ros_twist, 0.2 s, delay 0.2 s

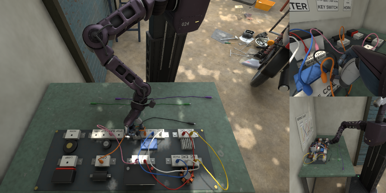R 481 -392 37, 61 11 -79, 21 -98 2, 6, tips 15 26 90, 15 52 91, 5 36 61, -8 35 52, -18 33 47. Base. Camera 687 -422 636, -54 18 -83, 32 95 0

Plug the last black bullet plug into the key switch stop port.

twist: {linear: {x: -0.081, y: 0.067, z: 0.170}, angular: {x: -0.09, y: 0.06, z: 0.45}}
gripper: {position: 0.010}
thumb: {thumb_x: 0.000, thumb_y: 0.000, thumb_z: 0.000}
index: {index_x: 0.002, index_y: -0.005, index_z: 0.002}
middle: {middle_x: 0.000, middle_y: 0.000, middle_z: 0.000}
ring: {ring_x: 0.000, ring_y: 0.000, ring_z: 0.000}
little: {little_x: 0.000, little_y: 0.000, little_z: 0.000}
cmd_vel: {linear: {x: 0.000, y: 0.000}, angular: {z: 0.00}}
